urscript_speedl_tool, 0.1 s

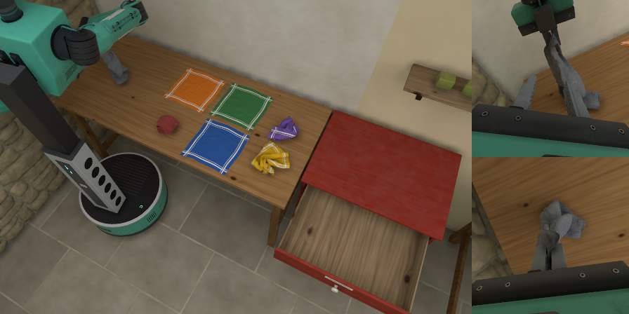R -807 1359 1583, 9 96 25, 79 8 -60, 5. L -912 1350 1471, 57 15 81, 64 54 -55, 44. Base. Camera 2385, -3 85 52, 100 4 0

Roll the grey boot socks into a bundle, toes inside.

speedl(in_tool([0.024, -0.008, -0.037, 0.18, 0.43, -0.07]), a=5) # right
rq_move(255) # right
speedl(in_tool([0.000, 0.000, 0.000, 0.00, 0.00, 0.00]), a=5) # left
rq_move(154) # left
set_base([0.000, 0.000, 0.00])
